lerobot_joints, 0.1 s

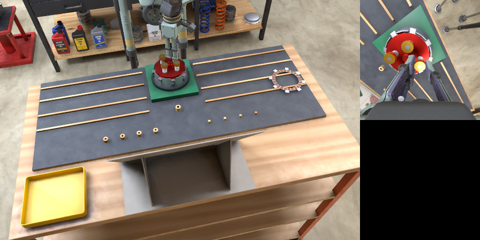R joints -81 113 56 130 51 98 -117, 510 28 145, 0 0 -100, -85 53 0, 23. Torso joints 564. Base. Camera 1438 -110 926, -60 10 -79, 20 98 -3
{"j1.pos": -81.5, "j2.pos": 112.8, "j3.pos": 56.5, "j4.pos": 130.4, "j5.pos": 50.7, "j6.pos": 97.9, "j7.pos": -116.9, "grip.pos": 19, "t1.pos": 563.8, "forward.pos": 0.0, "left.pos": 0.0, "turn_left.pos": 0.0}

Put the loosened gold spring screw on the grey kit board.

{"j1.pos": -81.9, "j2.pos": 113.7, "j3.pos": 56.5, "j4.pos": 130.1, "j5.pos": 50.3, "j6.pos": 97.3, "j7.pos": -145.7, "grip.pos": 10, "t1.pos": 564.1, "forward.pos": -0.1, "left.pos": 0.1, "turn_left.pos": 0.0}
